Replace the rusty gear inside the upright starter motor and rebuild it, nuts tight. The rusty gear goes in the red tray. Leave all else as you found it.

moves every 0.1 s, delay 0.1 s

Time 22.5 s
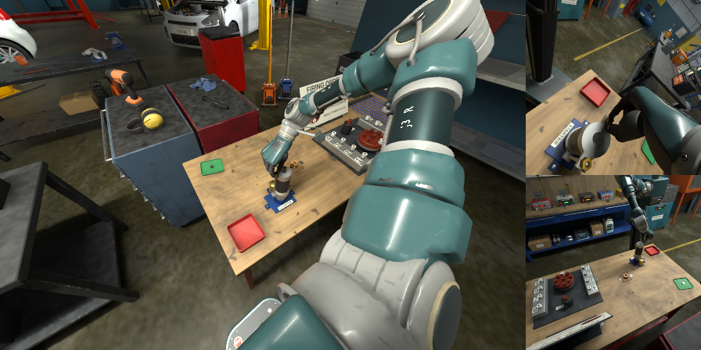C550 R514624351500600501433500426001t516535624i516558626m507545563r489543556l478542551e564519323 E462550

R499499497499442500500
R499499497499442500500
R500500497499442500500e469505509
R501500497500442500500e477504506
R501500497500442500500e486504504
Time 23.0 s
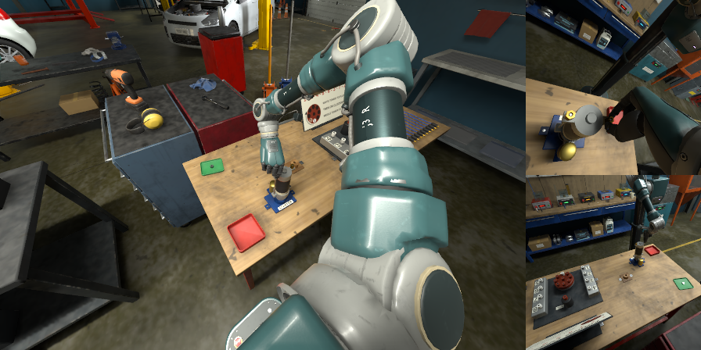C550 R514624351500600499526499404001t516535624i516558626m507545563r489543556l478542551e546522330 E462550

R501500497500442500500e489500501
R501500498500446500500e497502501
R501500498500464500500
hold
R500500499
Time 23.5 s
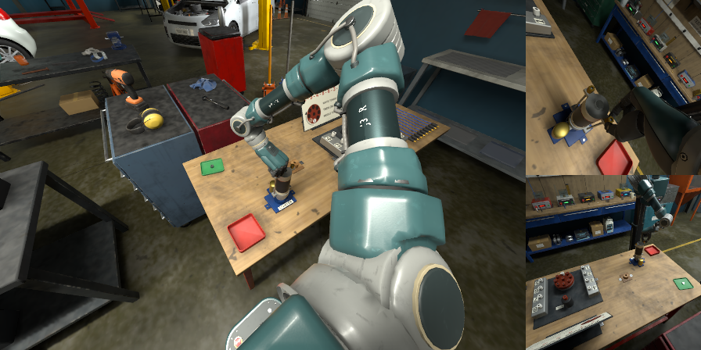C550 R514623351500600499589500454001t516535624i516557626m507545563r489543556l478542551e542522331 E462550

hold
hold
R500500498501501500500t500508498i501492498
R500500498501506500500t501500500i500499500
R500500498500525500500t500499500i500501500
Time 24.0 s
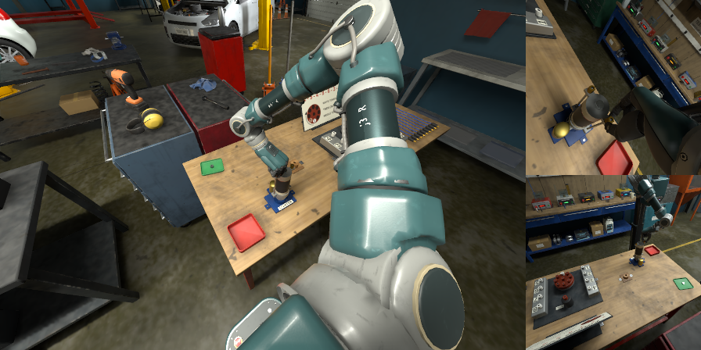C550 R514623351500600500588500453002t516534624i516558626m507545563r489543556l478542551e542522331 E462550

R500500499500545500500t500498500i500501500
R500500500500556500500t500498500i500502500e521517503
R500499499500559500500t500498500i499503500
R499498498500559500500t500493500i499508499m500498503r500498504l500499503
R499498498501559500500t500494500m500499504r500499503
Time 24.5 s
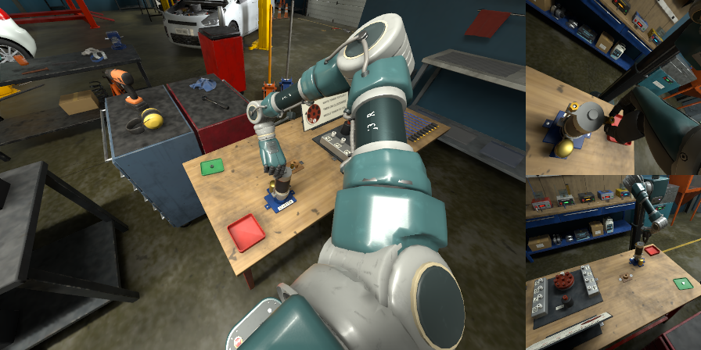C550 R514624351500600500526500403007t516531625i515561626m507545563r489543556l478542551e549527331 E462550

R499498499501559500500t500497500i500505500m500499507r500498507l501498506
R500499499500559500500i500501500r500500504l501499503
R501499499500559500500m500500503r500500504l500500503e551508478
R501499499500559499500m499500502r500500502l500500502
R501498498501559499500m499500502r500500502
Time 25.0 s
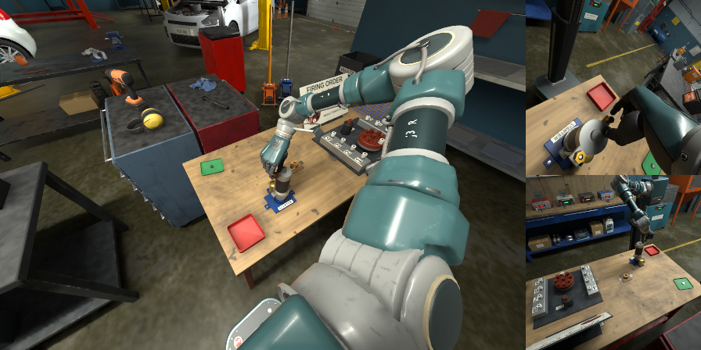C550 R514624351500600500431500427014t516527625i515567626m507544570r490542563l478540557e570529324 E462550

R500499498501559499500r500500502
R499499498501559500500m500500502l501500501
R499499499501559500500m500500502r500499501
R500500500501559499500m500500502
R500501500501559499500m500500502r500499501l500499501
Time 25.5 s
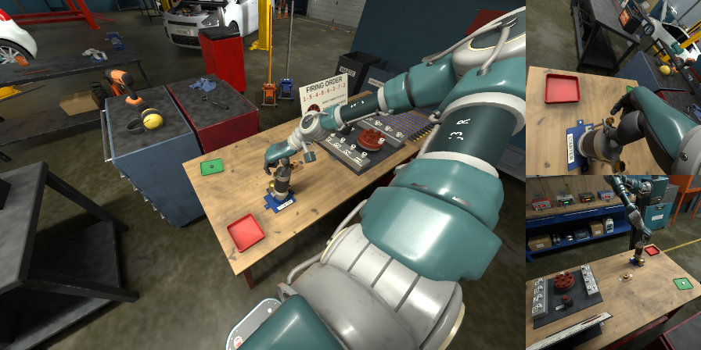C550 R512623350499600499402500520013t515527625i515567626m506543573r490541565l479540559e583520312 E462550

R500500500501559499500
R500500500502559500500
R501500500502557499500
R501500499501555500500
R500500499501554500500e471505515
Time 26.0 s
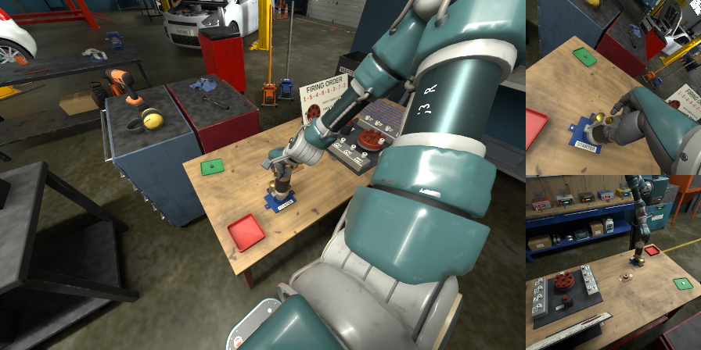C550 R514623351500600500465500593013t515527625i515567626m506543574r490540566l478539560e560502314 E462550

R499500499501555500500e496523519
R500500498500556500500e512538523
R501500497499558500500e511544525
R501500497499559499500e493535523
R500500497499559499500
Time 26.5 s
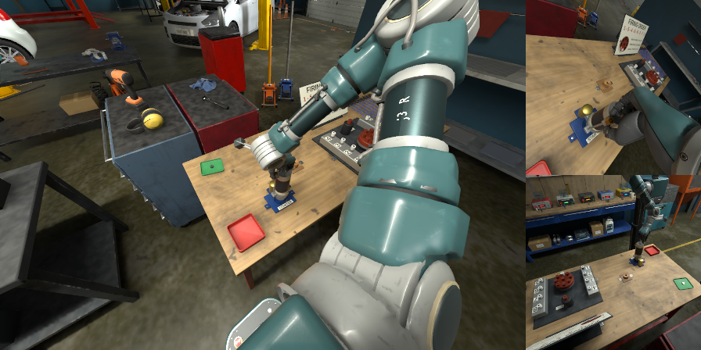C550 R514623351499600500557500582013t515527625i515567626m506543574r490540566l478539560e556513324 E462550

R498500497500543499500
R498500497500521500500
R501500498
hold
hold
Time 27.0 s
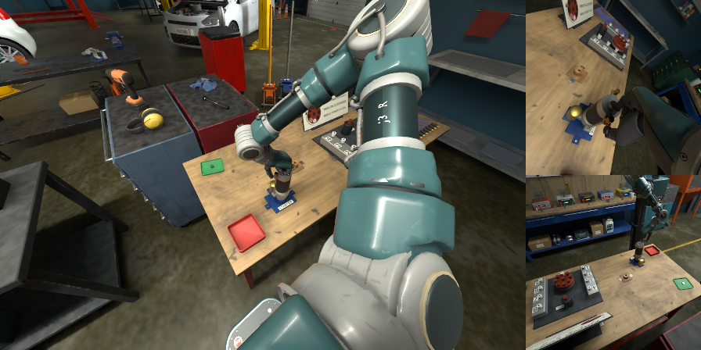C550 R515623351500600500589500545013t515527625i515567625m506543574r490540566l478539560e549518328 E462550

hold
R498500500500498500500t500502500i500499500
R499500500500497500500t499506500i500495500
R499500500500497500500
Rt500505500i501494500
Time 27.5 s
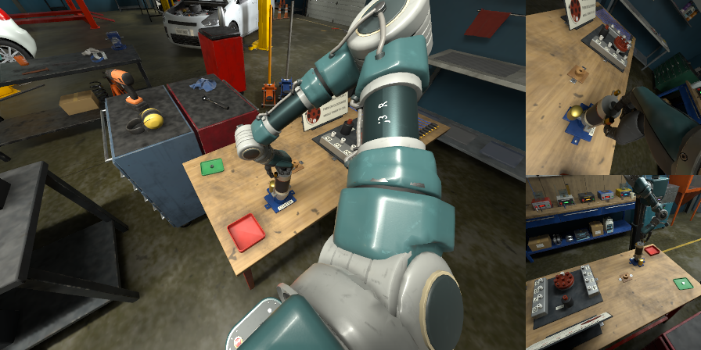C550 R515623351500600500588500547009t515530625i515565626m506543574r490540566l478539560e549518329 E462550

R499500499t500505500i501493500
R499500499500496500500t500501500i501493500
R499500499500477500500t500500499i501491499
R501500499500456500500i501492499
R501500498500444501500t501505499i501496499
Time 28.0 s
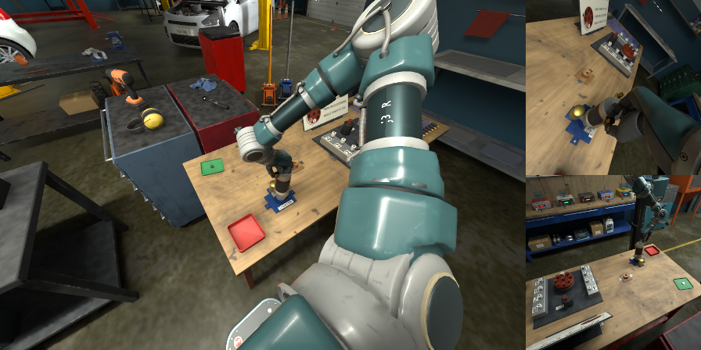C550 R515623352501600500577499564004t515532625i516559626m506543574r490540566l478539560e551518328 E462550

R500500498500441501500t501511497i502492497m500500498r500500499l501501499e548499480
R499500498500441500500t501517496i502489496m500500497r500500497l501501497e548498476
R499499499501440500500t500517495i502487495m500500497e543494472
R499499499501440500500m500500497r500500497l501500497
R499499500501440500500t501514495m500500497r500500497l501500498e520486477
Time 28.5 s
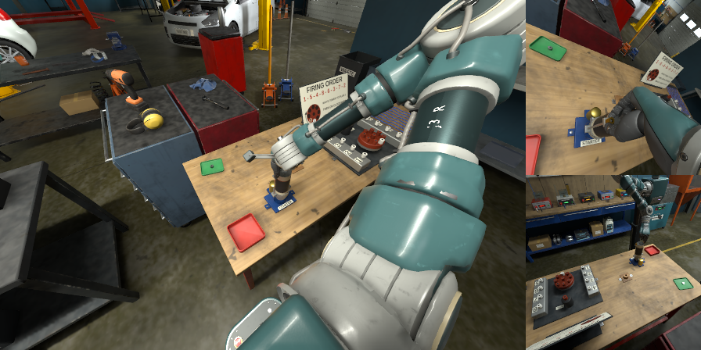C550 R513623351500600500487500599001t515534625i516557626m506544571r490540563l479540557e571516318 E462550

R499499500500441500500m500500497l501500498
R500498500500441500500m500500497r500500497l500500498
R500498500500440500500
R500498500500440501500m500500497r500501497l500500498
R500498500500440501500
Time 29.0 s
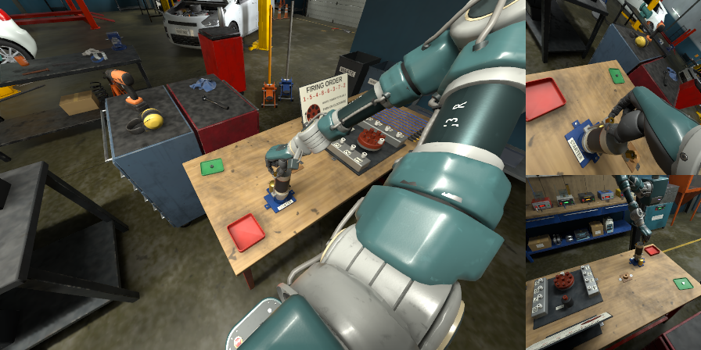C550 R513624351500600500409500540001t515534624i516557626m506544567r490540560l479540554e575510312 E462550

R500498500500440500500m500500497r500501498l500501498
R500498500500440500500
R499498500500440500500t500514496m500501498r500501498
R499498499499441501500
R499498499499441500500m500501499r500501499l500501499
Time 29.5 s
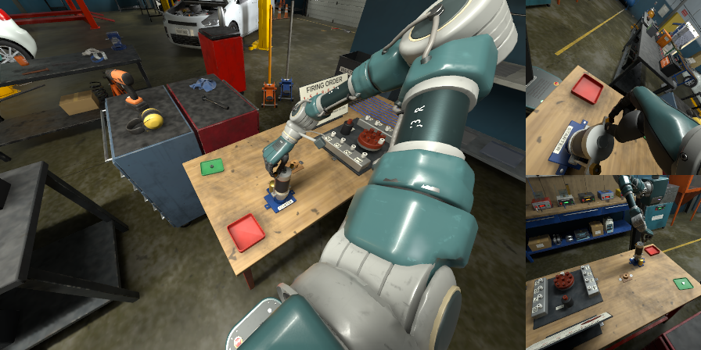C550 R513624351500600500418500443001t516534624i516557626m506544564r490542557l478541552e567517321 E462550

R499498499500440500500
R499499499500440500500
R499499499500440501500
R499499498499440500500e468507510
R499499498500441500500
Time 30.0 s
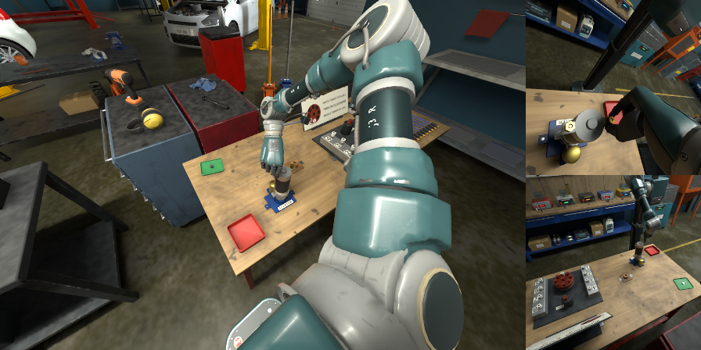C550 R515624351500600500506500400001t515535624i516558626m506545563r490542556l478542551e549521330 E462550

R499499498500441500500e483504504
R499499498500440500500
R499499498500444500500e497503502
R499499498500463500500
R499499499500485500500
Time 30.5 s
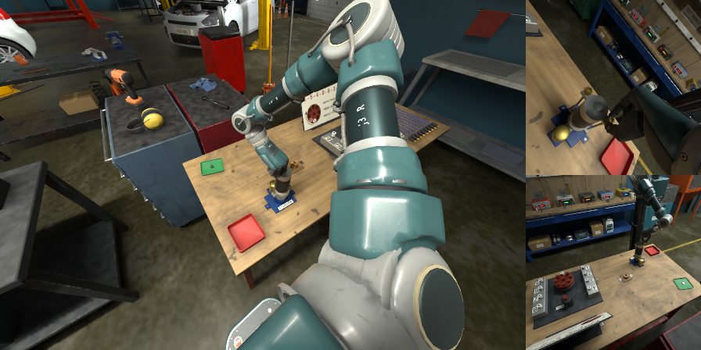C550 R515623351500600500586500450001t515535624i516558626m506545563r490542556l478542551e541521331 E462550

hold
hold
hold
R499499498500502500500t501507498i501493498
R499499498500507500500t500499500i500499500
R499499498500525500500i500501500e508510503
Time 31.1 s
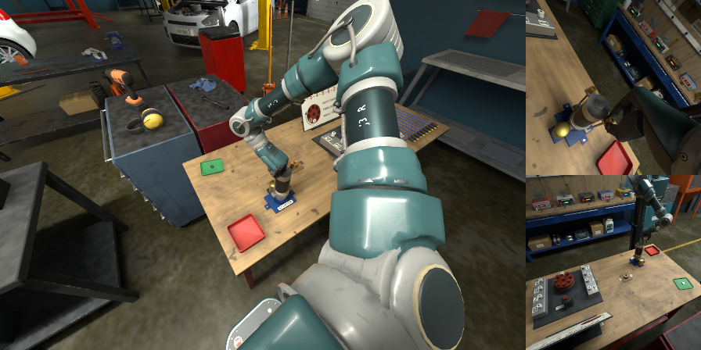C550 R514623351500600500589500454002t515535624i516558626m506545563r490542556l478542551e541522331 E462550

R499499498501544500500t500498500i500501500
R500500499501556500500t500498500i500502499
R500500500500559500500t500497500i500502499
R500499499500559500500t500493500i499507499m500498503r500500503l500499503
R500498499500559500500t500495500i499508499m500499504r500499504
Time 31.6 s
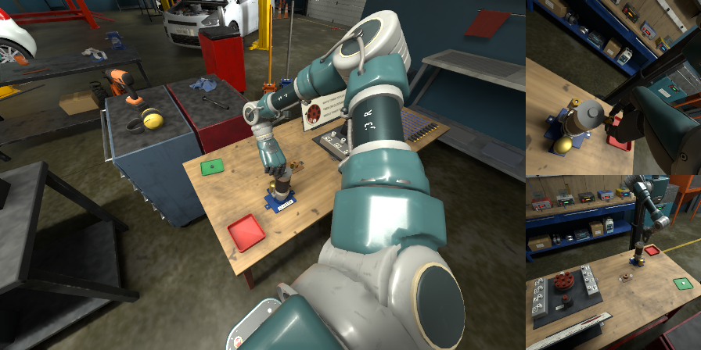C550 R514624351500600500537500407006t515532624i516562626m506545563r490542556l478542551e549526332 E462550

R500498498501559500500i499504500m500499508r500497505l501498506e545509488
R501499498501559500500r500499505
R501499498501559500500r500499504l500500503
R500498499500559500500m500500502r500501503l500500502
R500499499500559499500i500499500m500500502r500500502l500500502
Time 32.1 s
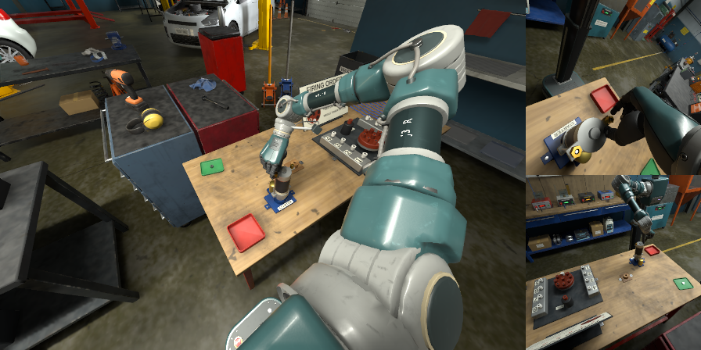C550 R514624351500600500439500420013t515527624i515568625m506543571r490540563l478539557e570529324 E462550

R499499498500559499500m500500502r500500502
R499499498501559500500m500500502
R499499499502560500500
R500500500501560499500
R500500500501559499500
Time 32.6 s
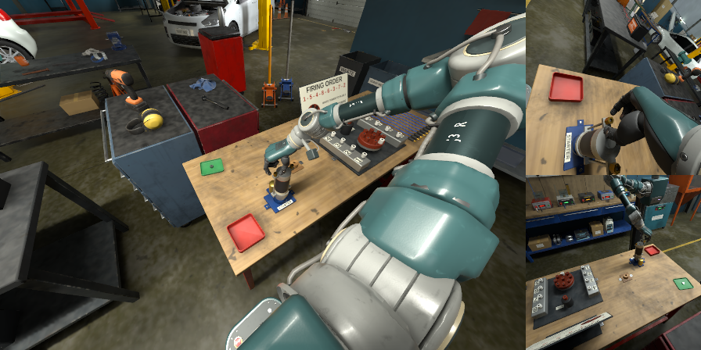C550 R512623351499600500400499510013t515527624i515567626m507543574r490540566l478539559e582520312 E462550

R500500500501559499500
R501500500502559500500
R501500499502557500500
R501500499501555500500
R500500499501553500500e466502515
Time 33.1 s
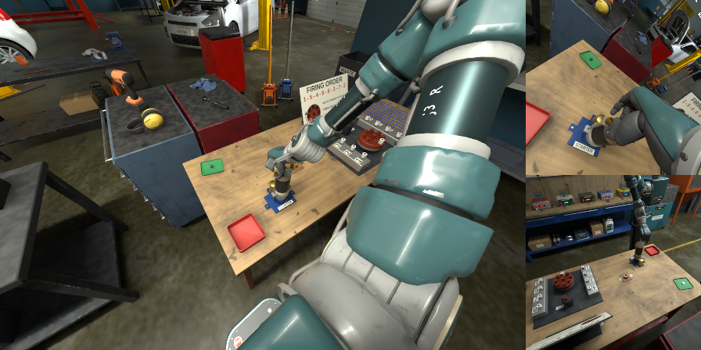C550 R513623351499600500456500590013t515527624i515567626m507543574r490540566l478539559e560502314 E462550

R499500499501553500500e490518518
R500501498500555500500e509534522
R501501498499557500500e512544525
R501500497499558500500e497535522
R500499497499559499500
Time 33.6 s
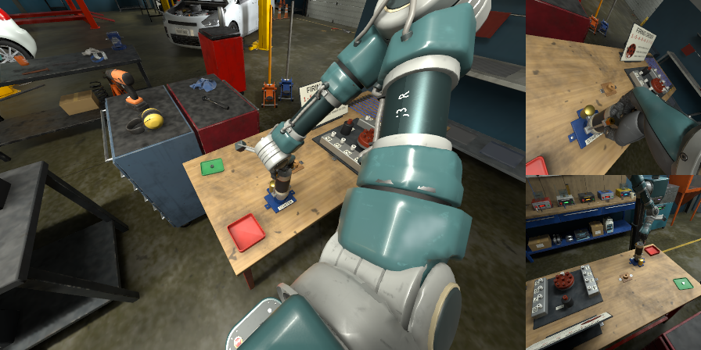C550 R514623352499600501547500588013t515527624i515567626m507543574r490540566l478539559e554512324 E462550

R498499497499545499500
R498499497499523500500
R501499498500506500500
hold
hold
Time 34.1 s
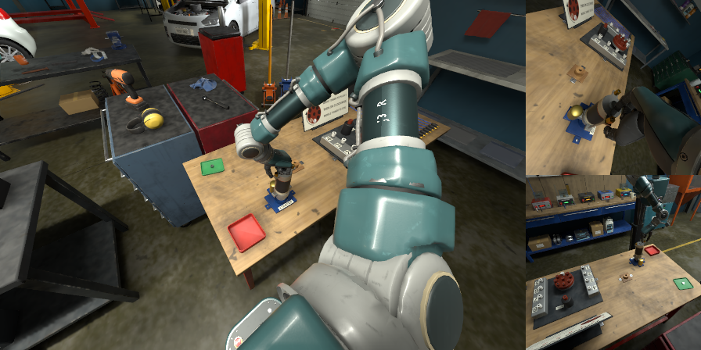C550 R515623351500600500589500545013t515527624i515567625m507543574r490540566l478539559e548517328 E462550

hold
hold
R499500499
hold
hold
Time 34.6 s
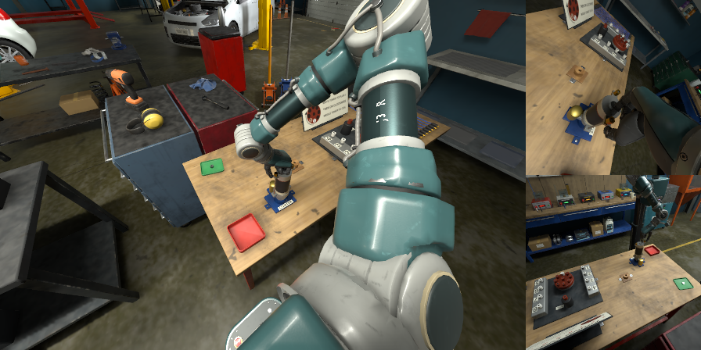C550 R515623351500600500589500545013t515527624i515567625m507543574r490540566l478539559e548517328 E462550

Rt501501500i500499500
R500499499500499500500t500505500i500495500
R501499499500498501500
R501499498500498501500t500505500i500494500
Rt500505500i500494500
Rt500504500i501494500
R499499499501496500500t500499500i501494500
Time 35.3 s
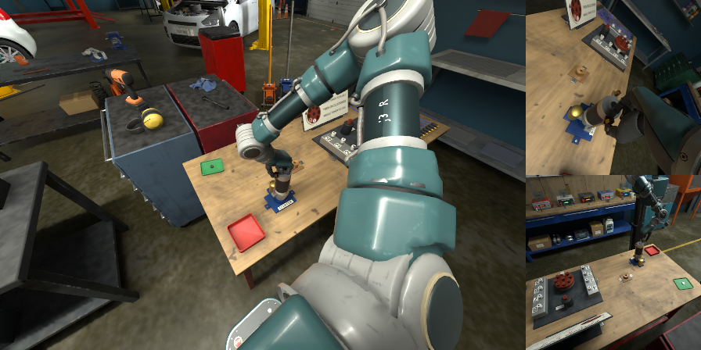C550 R515623351499600500588501547004t515532625i515560626m507543574r490540566l478539559e549517328 E462550

R500499499501477500500t500503499i500497499
R501499499500456500500t501508498i501492497m500500499r500500499l501500499
R501499499500444500500t501513496i502488495m500500497r500500497l501500497
R500499499501441500500t501515495i502487495e545498481
R500499499501441500500m500500497r500500497e545496477
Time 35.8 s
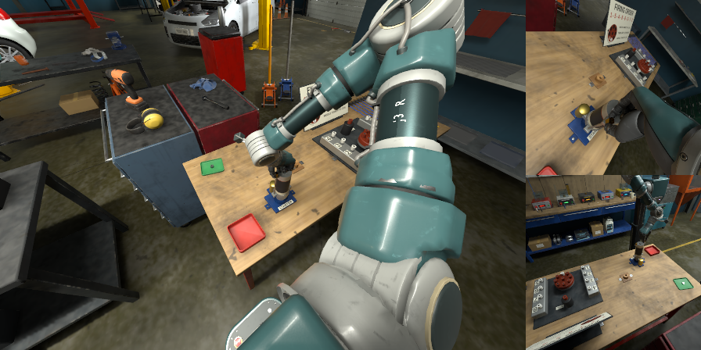C550 R515623351499600499555501583002t516533625i516557625m507543573r490540565l479539558e558516324 E462550

R499498499501441500500i502489496m500500497r500500497l500500498
R499498499501441500500t500514496m500500497l500500498e533490473
R499498499501441500500m500500497r500500497l500501498
R500498500501441500500
R500498500500441500500m500500497r500501497l500501498
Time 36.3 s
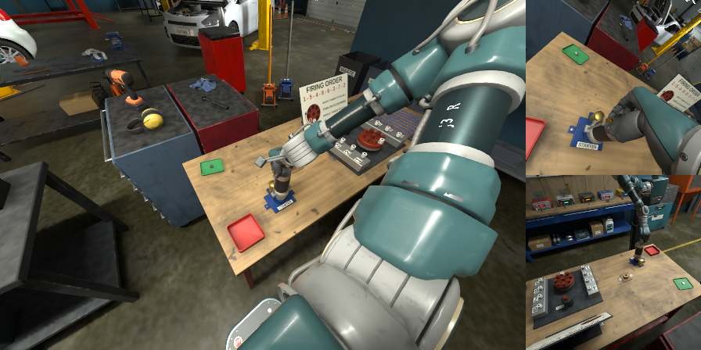C550 R513623351500600500458500591001t516534624i516557625m507543568r491540560l479540555e574512313 E462550

R500498500500440500500
R500498500500440500500
R500497500500441500500m500501497r499501498l500501498e494514514
R500497500499441500500
R500498500499441500500
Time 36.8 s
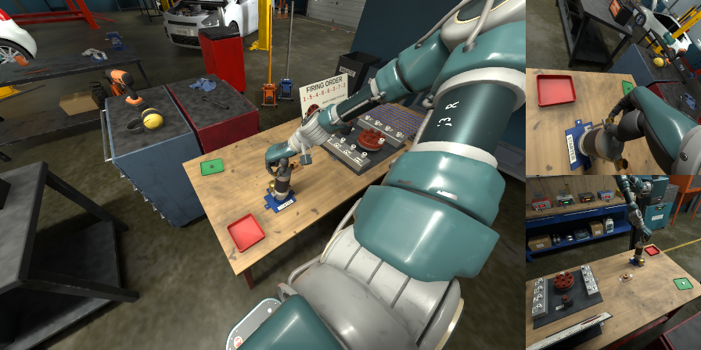C550 R513623351500600500401500511001t515534625i516557625m507544565r490541557l478541552e574512314 E462550

R499498500499441501500i502487495m500501499r500502499
R499498500499441501500
R499498500500441501500e460513525
R499498500500441500500
R498498499500440500500
